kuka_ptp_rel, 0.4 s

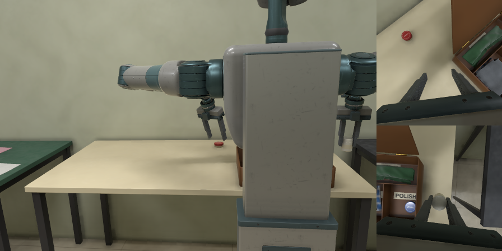R joints 106 75 -122 137 -109 71 -111, 439 -375 150, 18 0 -98, -7 -100 -1, 41. L joints 91 50 -106 123 -112 61 45, 573 192 147, 29 -21 -93, -55 -83 1, 80. Torso joints 756. Base. Camera -833 147 535, 97 13 -23, 12 -99 -4

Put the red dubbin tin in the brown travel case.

R: PTP_REL {A1 0.21, A2 0.07, A3 0.10, A4 0.05, A5 0.26, A6 0.17, A7 -0.11}
R: GRIP(36.5)
L: PTP_REL {A1 -0.98, A2 -4.82, A3 0.73, A4 -14.49, A5 2.62, A6 -1.43, A7 -0.25}
L: GRIP(76.7)
SET_torso({t1 -1.6})
